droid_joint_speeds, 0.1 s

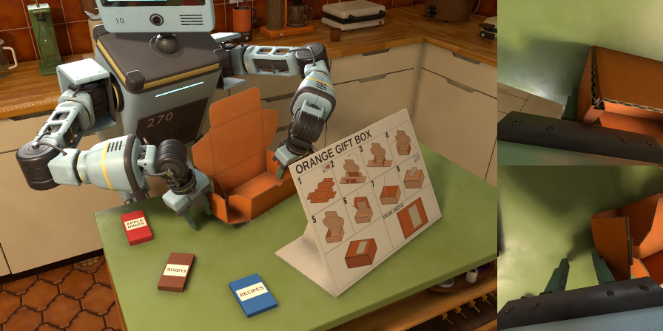R joints 112 46 -82 98 99 -82 -133, 523 -188 33, -4 30 -95, -7 95 30, 43. L joints 128 24 -111 80 -56 90 54, 490 131 19, -44 -3 -90, 6 -100 0, 10. Torso joints 386. Base. Camera 1363 -688 762, -67 53 -51, 63 77 -2

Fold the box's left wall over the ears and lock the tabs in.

[-0.42, 0.11, 0.43, -0.29, 0.83, 0.23, -0.72, 0.59, -0.02, -0.01, -0.01, -0.02, 0.00, 0.00, -0.01, 0.93, 0.006, 0.000, 0.000, 0.00]
